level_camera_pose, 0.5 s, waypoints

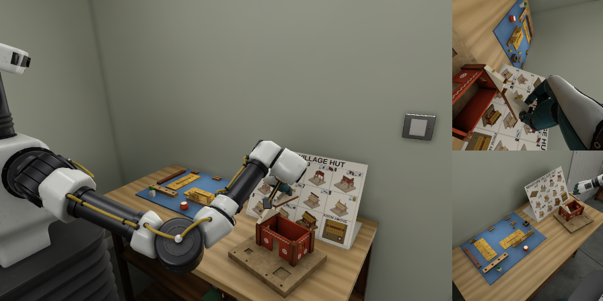R 169 430 803, 52 73 44, -63 -2 77, 3, tips 15 34 124, 16 58 126, 6 45 65, -10 42 58, -22 41 53. Base. Camera 665, -2 33 94, 100 5 0
R542607451552573544437498577003t500500500i500500500m500500500r500500500l500500500 B500500500

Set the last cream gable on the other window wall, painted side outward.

R542607452552574543437499578001t501508498i501492498m500499500l500500501 B499495494
